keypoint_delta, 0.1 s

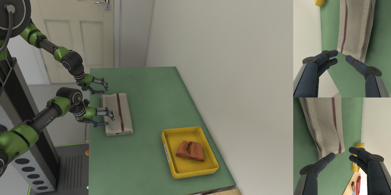R -98 728 561, 80 55 23, 53 -83 15, 34, tips 0 -26 145, 12 25 146, -12 25 146. L -154 735 777, 82 57 8, -56 82 -9, 18, tips 0 17 143, 12 -19 145, -12 -18 145. Base. Camera 1664, 8 70 71, 99 -12 0

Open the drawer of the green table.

R522478505506500490509491486t500500500i500500500m500501500 L525477516465530519487514541t500509503i500493502m500493502 B500500500
